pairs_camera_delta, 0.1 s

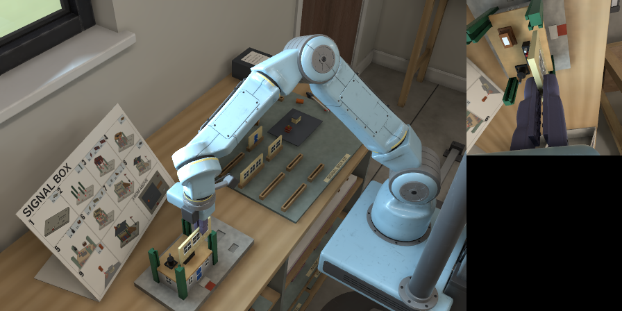R -71 160 1099, 0 74 67, 82 39 -43, 4. Base. Camera 1062, 0 -73 -68

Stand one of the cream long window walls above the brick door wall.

position x=+0 y=+1 z=+1 grip=-4 | base forward=+0 left=+0 turn_left=+0.0
